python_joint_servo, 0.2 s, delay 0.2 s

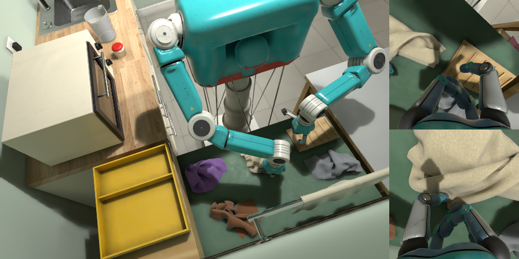R joints 52 3 -70 58 51 -76 -4, 421 0 764, 0 0 -100, 39 92 0, 33, tips 0 -23 123, -17 0 78, 0 23 123, 11 0 101. L joints 31 35 -61 112 43 -93 62, 317 159 819, 1 1 -100, -99 16 -1, 38, tips 0 23 119, -18 0 77, 0 -28 123, 11 0 98. Torso joints 539. Base. Camera 670 -264 1773, -48 0 -88, 25 96 -14
right.servo_j([0.907, 0.059, -1.223, 1.008, 0.886, -1.321, -0.064])
right.gripper.move(0.033)
right.move_thumb(0.000, -0.023, 0.123)
right.move_index(-0.017, 0.000, 0.078)
right.move_middle(0.000, 0.023, 0.123)
right.move_ring(0.011, 0.000, 0.101)
left.servo_j([0.548, 0.609, -1.061, 1.958, 0.754, -1.628, 1.080])
left.gripper.move(0.038)
left.move_thumb(0.000, 0.023, 0.119)
left.move_index(-0.018, 0.000, 0.077)
left.move_middle(0.000, -0.028, 0.123)
left.move_ring(0.011, 0.000, 0.098)
torso.move(0.539)
base.move(0.000, 0.000, 0.000)

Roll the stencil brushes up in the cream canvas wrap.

right.servo_j([0.907, 0.060, -1.223, 1.010, 0.887, -1.320, -0.065])
right.gripper.move(0.026)
right.move_thumb(0.000, -0.017, 0.123)
right.move_index(-0.018, 0.000, 0.079)
right.move_middle(0.000, 0.019, 0.124)
right.move_ring(0.014, 0.000, 0.098)
left.move_thumb(0.000, 0.022, 0.119)
left.move_index(-0.017, 0.000, 0.079)
left.move_ring(0.015, 0.000, 0.093)
base.move(0.000, 0.000, 0.001)
